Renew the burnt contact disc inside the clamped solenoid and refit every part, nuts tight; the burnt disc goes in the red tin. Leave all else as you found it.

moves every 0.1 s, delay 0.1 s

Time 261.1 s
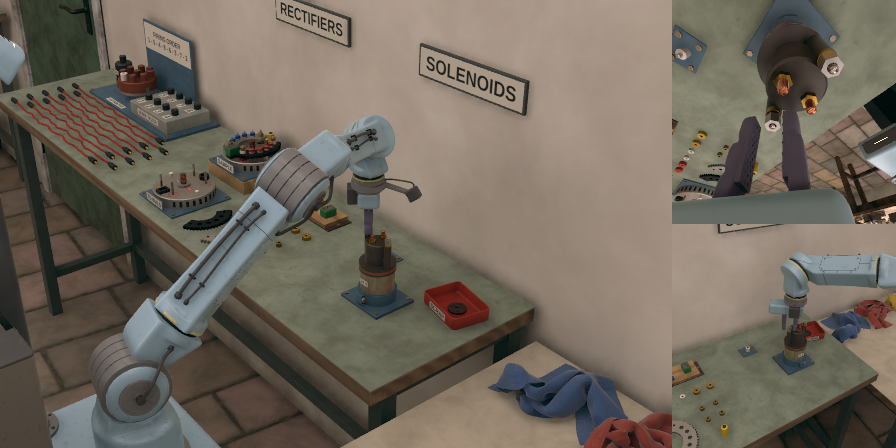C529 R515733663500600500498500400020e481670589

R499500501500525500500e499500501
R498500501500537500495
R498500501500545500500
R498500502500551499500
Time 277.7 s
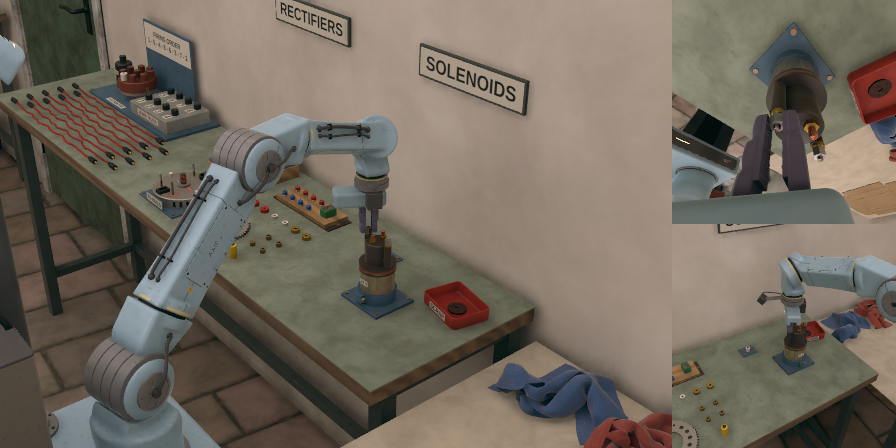C529 R517733665500600500599500512011e462666606

R500500500500501500540
R500500500500500500540
R500500500500500500540
R500500500500500500540
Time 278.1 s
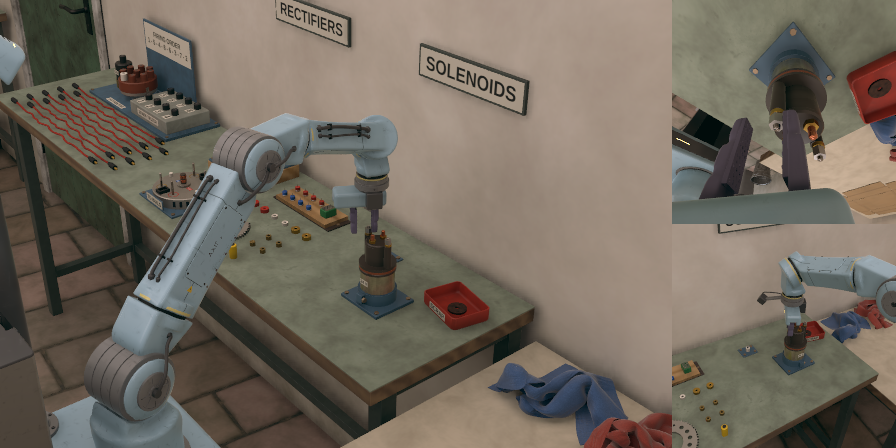C529 R517733665500600500599500511037e462666606

R500500500500500500528
hold
hold
R500496500500498500500
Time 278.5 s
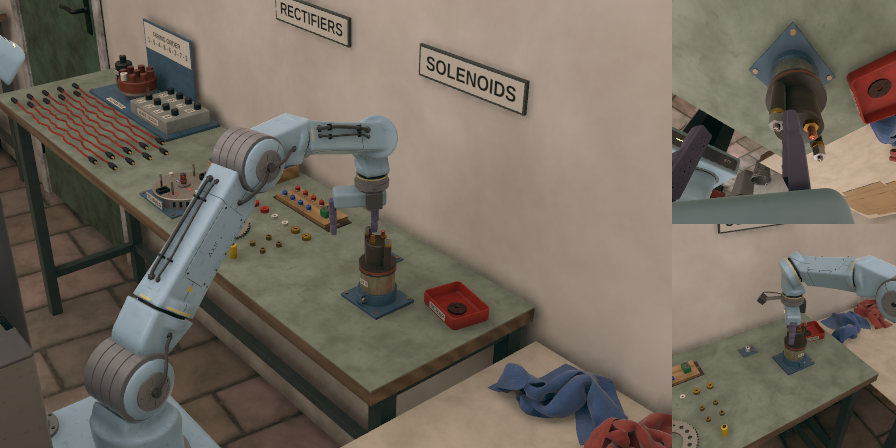C529 R517733665500600500599500511072e462666606

R502487500500494500500
R501478499500486500500
R497474497500477500500
R492473493500471500500
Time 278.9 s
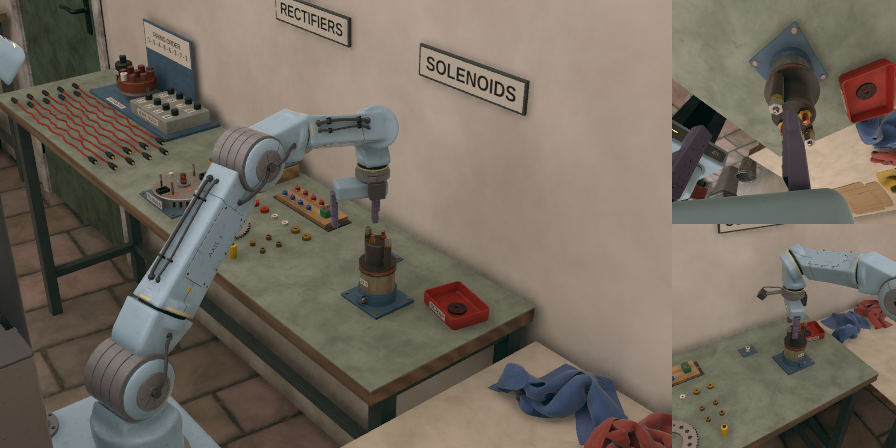C529 R517727665500600500596500527072e462665605

R489474490500468500500
R487479487499467500500
R485483484499467500500
R483486482500467501500
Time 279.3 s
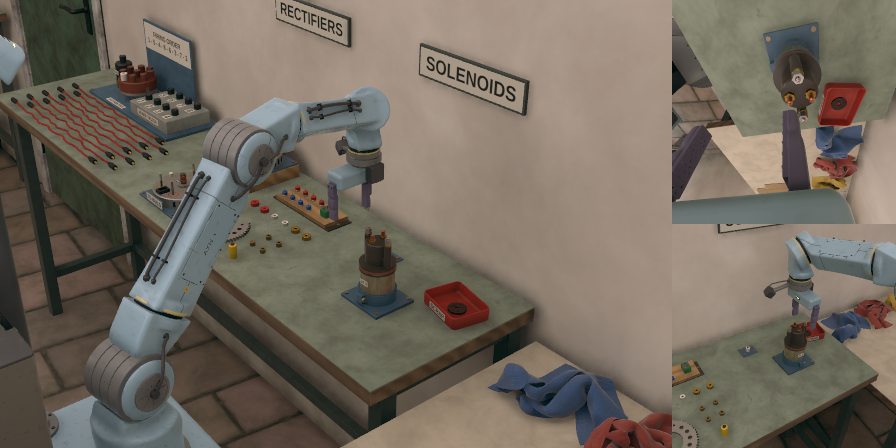C529 R512716660500600500573500568072e459659599

R481489481500467501500
R481492480500467500500
R480493479500468500500
R480496478500469500500
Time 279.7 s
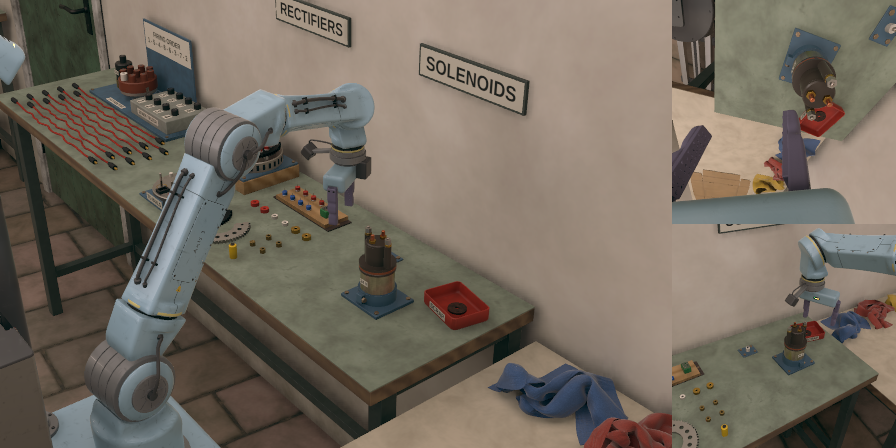C529 R504712652500600501532499595072e454651589

R480499478500472500500
R484501482499478501500
R489502487499485501500
R493503493500490500500
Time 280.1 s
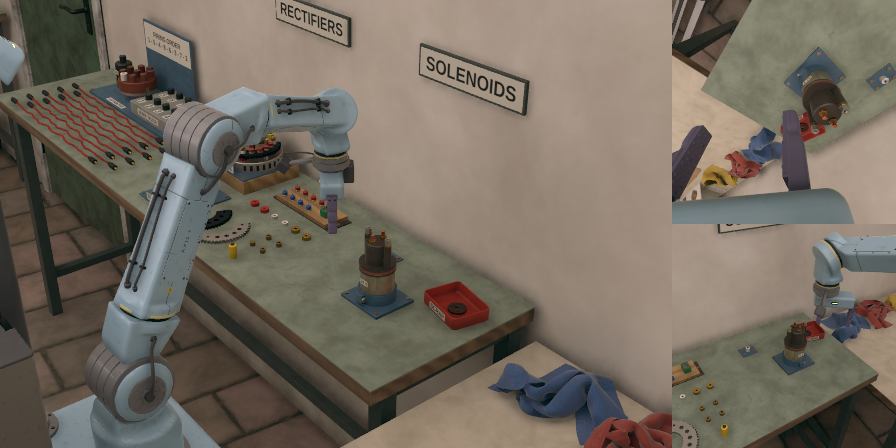C529 R496712643500600500495500600072e448645580

R497501496
hold
hold
hold
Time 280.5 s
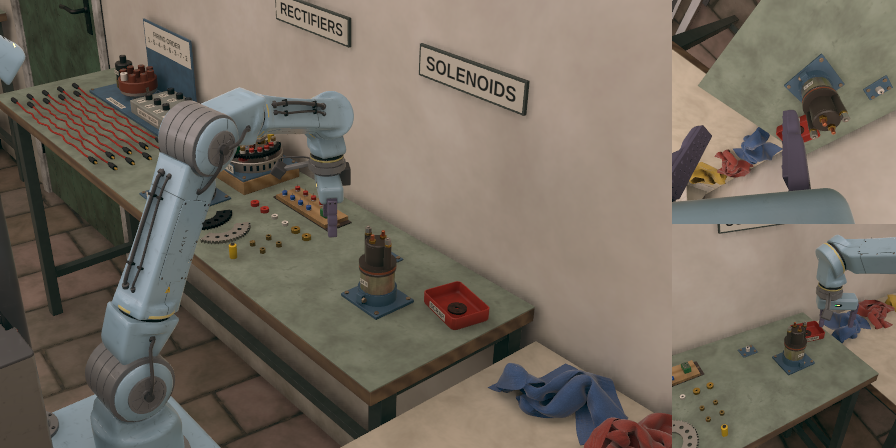C529 R495712642500600500489500599072e446644578

hold
hold
hold
hold
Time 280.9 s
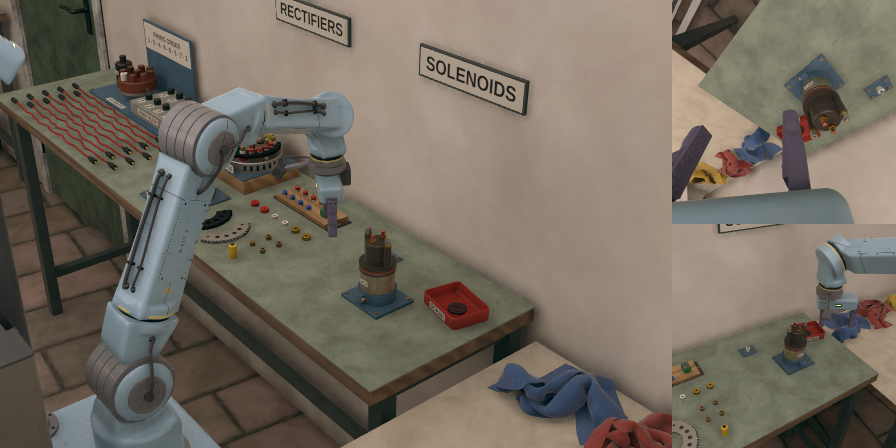C529 R495712642500600500489500599072e446644578

hold
hold
hold
hold
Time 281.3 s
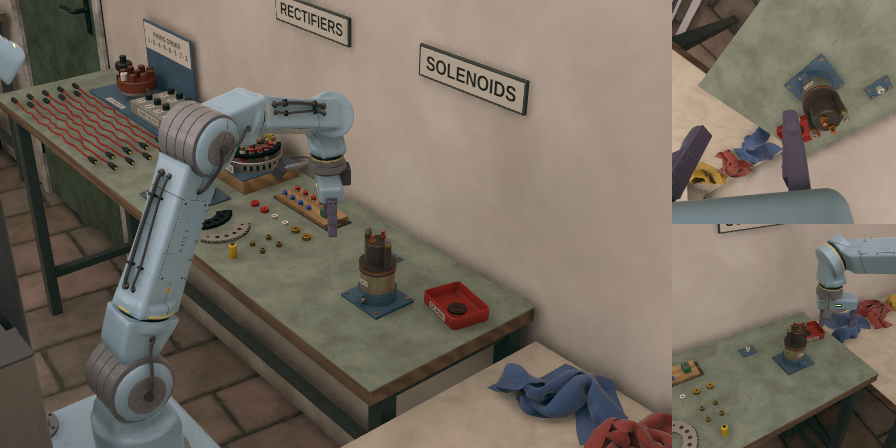C529 R495712642500600500489500599072e446644578

done
